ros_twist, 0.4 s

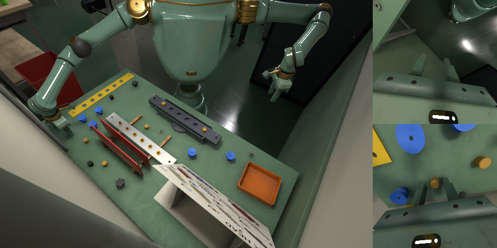R 429 -622 877, 0 -1 -100, 64 77 0, 42. L 341 374 1030, 0 0 -100, -100 8 0, 42. Base. Camera 953 -66 1657, -58 3 -81, 3 100 2

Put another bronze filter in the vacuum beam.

right_twist: {linear: {x: -0.001, y: 0.001, z: 0.000}, angular: {x: 0.00, y: 0.00, z: 0.00}}
right_gripper: {position: 0.008}
left_twist: {linear: {x: 0.000, y: 0.000, z: 0.000}, angular: {x: 0.00, y: 0.00, z: 0.00}}
left_gripper: {position: 0.042}
cmd_vel: {linear: {x: 0.000, y: 0.000}, angular: {z: 0.000}}
